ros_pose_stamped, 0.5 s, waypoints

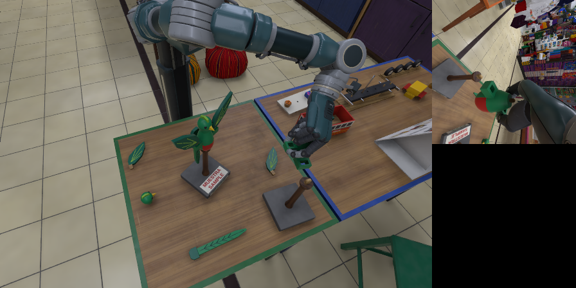R 623 -128 290, -33 -47 -82, 85 -52 -4, 16, tips 15 32 124, 23 63 125, 7 63 125, -10 43 56, -22 42 51. Base. Camera 730 -495 748, -41 40 -81, 67 74 3
pose: {position: {x: 0.6232, y: -0.1281, z: 0.2900}, orientation: {x: 0.830, y: 0.471, z: -0.270, w: 0.127}}
gripper: {position: 0.0161}
thumb: {thumb_x: 0.0149, thumb_y: 0.0316, thumb_z: 0.1239}
index: {index_x: 0.0233, index_y: 0.0627, index_z: 0.1251}
middle: {middle_x: 0.0068, middle_y: 0.0627, middle_z: 0.1249}
ring: {ring_x: -0.0100, ring_y: 0.0434, ring_z: 0.0556}
little: {little_x: -0.0219, little_y: 0.0418, little_z: 0.0505}
base: {forward: 0.0000, left: 0.0000, turn_left: 0.000}

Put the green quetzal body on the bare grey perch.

pose: {position: {x: 0.6930, y: -0.1518, z: 0.2819}, orientation: {x: 0.796, y: 0.529, z: -0.238, w: 0.175}}
gripper: {position: 0.0014}
thumb: {thumb_x: 0.0173, thumb_y: 0.0584, thumb_z: 0.1130}
index: {index_x: 0.0220, index_y: 0.0492, index_z: 0.1203}
middle: {middle_x: 0.0054, middle_y: 0.0503, middle_z: 0.1192}
ring: {ring_x: -0.0103, ring_y: 0.0428, ring_z: 0.0559}
little: {little_x: -0.0215, little_y: 0.0419, little_z: 0.0505}
